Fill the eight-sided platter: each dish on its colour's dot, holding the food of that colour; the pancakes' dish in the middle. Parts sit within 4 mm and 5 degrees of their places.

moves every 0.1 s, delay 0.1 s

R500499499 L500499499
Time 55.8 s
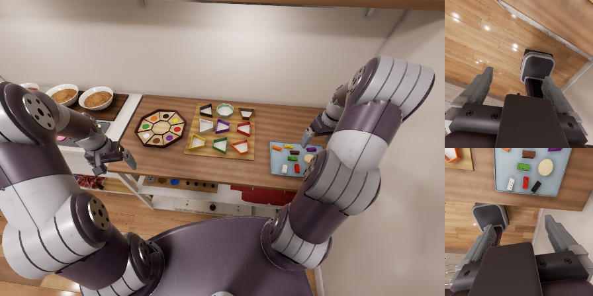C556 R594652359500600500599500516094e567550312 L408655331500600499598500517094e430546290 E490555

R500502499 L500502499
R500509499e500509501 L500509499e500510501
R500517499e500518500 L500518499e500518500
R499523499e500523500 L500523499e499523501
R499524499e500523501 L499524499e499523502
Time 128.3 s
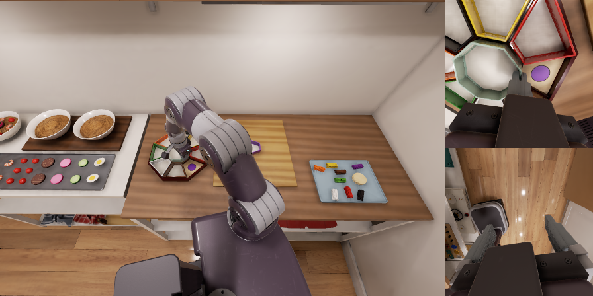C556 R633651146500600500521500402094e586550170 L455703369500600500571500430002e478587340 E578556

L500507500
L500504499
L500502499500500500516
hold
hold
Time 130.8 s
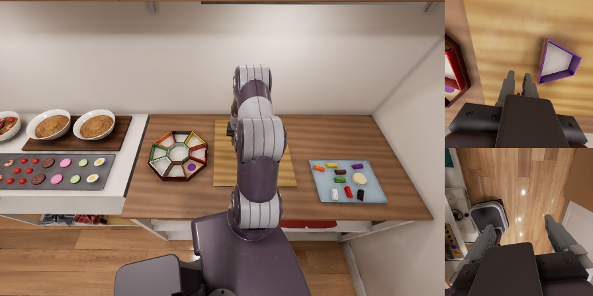C556 R633652146500600500521500402094e586550170 L520693385499600500599501490018e519576349 E578556

L526508506500492499500
L515507504500495499500
L506503502
hold
hold
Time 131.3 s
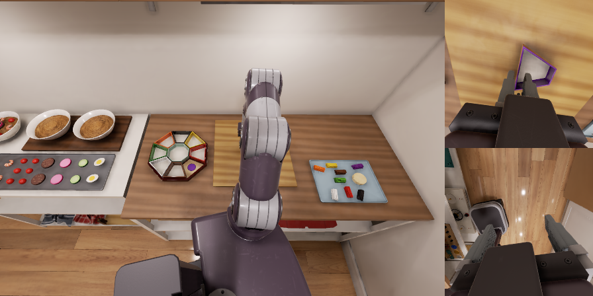C556 R633652146500600500521500402094e585550170 L531696388500600500600500501018e527579351 E578556

hold
hold
L499499499
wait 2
L499507499
L499516499
L499519499
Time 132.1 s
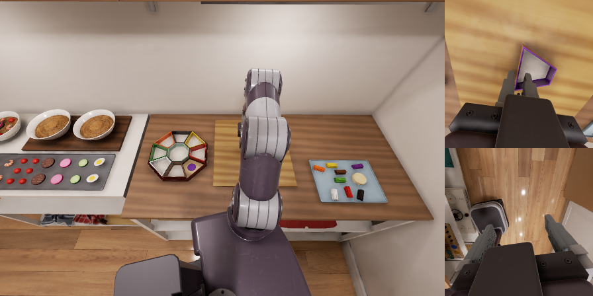C556 R633652146500600500521500402094e586550170 L531697388500600500600500500018e527580351 E578556

L499517500
L500512500
L500507499500500500482
hold
L499500499
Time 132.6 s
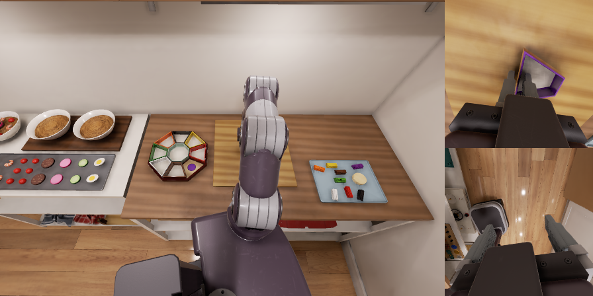C556 R633652146500600500521500402094e586550170 L531705388500600500600500500004e527587354 E578556

hold
L499499500
L499493500
L500485500
L500476499
L498471498500499500500
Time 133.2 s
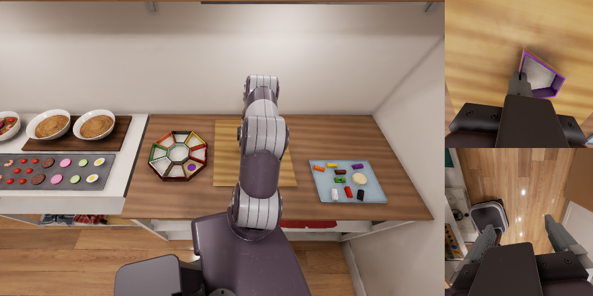C556 R633651146500600500521500402094e586550170 L530703388500600500600500500002e527585353 E578556

L492476495500492500500
L485485491500484500500
L475491487500473500500
L466494482500463500500
L459496478500456499500
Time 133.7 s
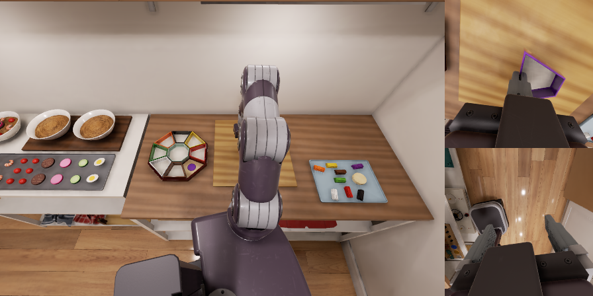C556 R633652146500600500521500402094e585550170 L526693385500600500598500517002e523575348 E578556

L455497475500452499500
L453497475499450500500
L454498475499450500500
L454499475500450500500
L453501474500449501500
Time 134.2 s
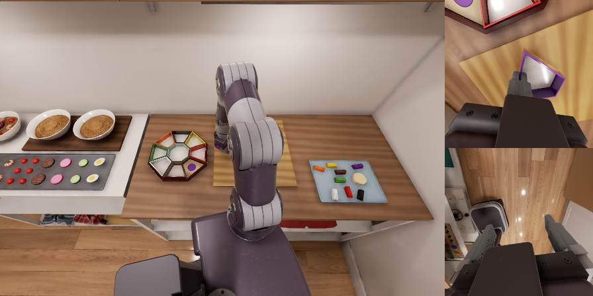C556 R633651146500600500521500402094e586550170 L504691373501600500551499586002e508571343 E578556

L453502475499449501500
L454502476499450500500
L459503477500456500500
L464504480500461501500
L474507486500471501500
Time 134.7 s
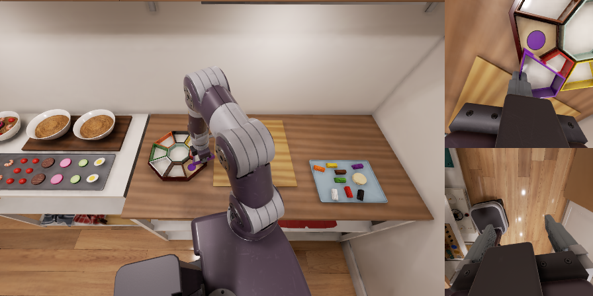C556 R633651146500600500521500402094e586550170 L478692359501600500454500589002e491570335 E578556

L483508491500481501500
L491506495500491500500
hold
hold
L500499500500500501500
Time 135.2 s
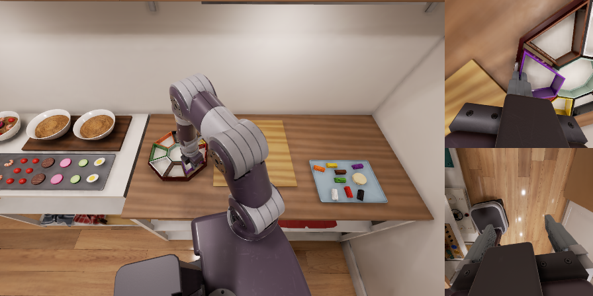C556 R633651146500600500521500402094e586550170 L470696354501600500429500570002e485573333 E578556

L500499500
hold
L500500500
L500506500
L500512500
